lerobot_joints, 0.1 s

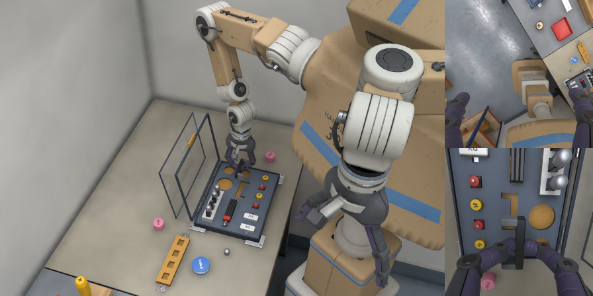R joints -26 85 -61 120 -3 -35 148, 26 -445 98, 0 -1 -100, 51 -86 1, 6, tips 0 -10 145, 0 12 146. L joints 160 -8 -147 70 -62 84 -118, 378 143 666, 2 0 -100, 0 -100 0, 126, tips 0 75 146, 0 -74 147. Torso joints 711. Base. Camera 766 337 1275, -46 -53 -71, -75 66 -1
{"right_j1.pos": -25.7, "right_j2.pos": 84.6, "right_j3.pos": -61.1, "right_j4.pos": 119.6, "right_j5.pos": -3.5, "right_j6.pos": -35.2, "right_j7.pos": 148.5, "right_grip.pos": 4, "right_thumb_x.pos": 0.0, "right_thumb_y.pos": -10.2, "right_thumb_z.pos": 145.4, "right_index_x.pos": 0.0, "right_index_y.pos": 12.0, "right_index_z.pos": 146.2, "left_j1.pos": 159.6, "left_j2.pos": -8.2, "left_j3.pos": -146.7, "left_j4.pos": 70.1, "left_j5.pos": -62.0, "left_j6.pos": 84.3, "left_j7.pos": -118.1, "left_grip.pos": 100, "left_thumb_x.pos": 0.0, "left_thumb_y.pos": 74.5, "left_thumb_z.pos": 146.0, "left_index_x.pos": 0.0, "left_index_y.pos": -74.1, "left_index_z.pos": 146.5, "t1.pos": 711.4, "forward.pos": 0.0, "left.pos": 0.0, "turn_left.pos": 0.0}

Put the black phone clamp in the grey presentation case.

{"right_j1.pos": -18.2, "right_j2.pos": 76.6, "right_j3.pos": -61.9, "right_j4.pos": 114.4, "right_j5.pos": -11.4, "right_j6.pos": -36.7, "right_j7.pos": 149.7, "right_grip.pos": 0, "right_thumb_x.pos": 0.0, "right_thumb_y.pos": 9.8, "right_thumb_z.pos": 135.4, "right_index_x.pos": 0.0, "right_index_y.pos": -17.6, "right_index_z.pos": 128.6, "left_j1.pos": 159.6, "left_j2.pos": -8.2, "left_j3.pos": -146.6, "left_j4.pos": 70.1, "left_j5.pos": -62.0, "left_j6.pos": 84.4, "left_j7.pos": -118.0, "left_grip.pos": 100, "left_thumb_x.pos": 0.0, "left_thumb_y.pos": 74.5, "left_thumb_z.pos": 146.0, "left_index_x.pos": 0.0, "left_index_y.pos": -74.1, "left_index_z.pos": 146.5, "t1.pos": 711.3, "forward.pos": 0.0, "left.pos": 0.0, "turn_left.pos": 0.0}
